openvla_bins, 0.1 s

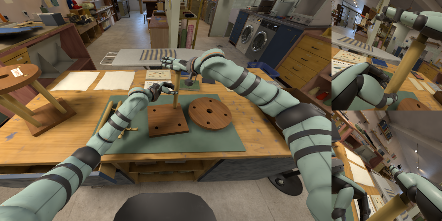R 29 -162 514, -31 32 89, -58 -81 9, 24, tips 46 87 62, 22 118 84, 3 129 86. L 49 -101 554, 94 14 31, 11 74 -67, 19, tips 13 -23 104, 18 -54 106, 3 -54 105. Camera 511, 0 -66 -75

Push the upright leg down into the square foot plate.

128 129 130 128 128 128 76 128 128 128 128 128 128 128 128 128 128 128 128 128 128 128 12 128 128 128 128 128 128 128 128 128
